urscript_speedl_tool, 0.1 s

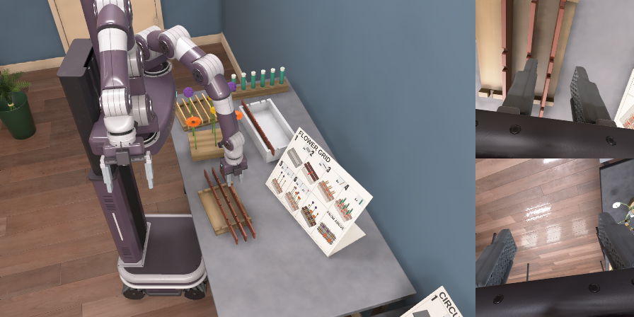R -281 868 735, 4 94 -35, 99 0 14, 94. L -15 1316 1135, 1 100 0, 93 -1 38, 40. Base. Camera 1442, 0 72 69, 100 0 0

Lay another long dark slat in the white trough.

speedl(in_tool([0.000, 0.000, 0.000, 0.00, 0.00, 0.00]), a=5) # right
rq_move(0) # right
speedl(in_tool([-0.151, -0.167, 0.039, 0.00, 0.00, 0.00]), a=5) # left
rq_move(148) # left
set_base([0.000, 0.000, 0.00])
